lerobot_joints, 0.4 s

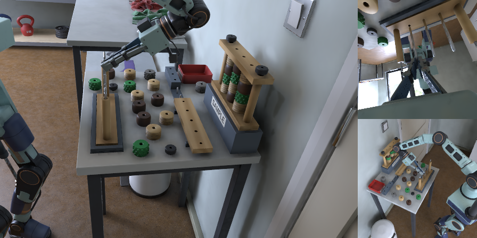R joints 4 70 43 64 -26 113 -159, 421 118 165, -77 -24 -59, 30 -95 0, 7. Torso joints 417. Camera 726 -631 541, -9 82 -57, 98 19 11
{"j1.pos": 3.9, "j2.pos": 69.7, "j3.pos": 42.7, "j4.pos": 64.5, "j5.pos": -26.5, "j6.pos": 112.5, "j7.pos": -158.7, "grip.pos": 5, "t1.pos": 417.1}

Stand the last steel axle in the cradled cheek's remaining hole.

{"j1.pos": 3.8, "j2.pos": 70.5, "j3.pos": 42.4, "j4.pos": 64.5, "j5.pos": -26.9, "j6.pos": 111.8, "j7.pos": -158.8, "grip.pos": 0, "t1.pos": 417.1}
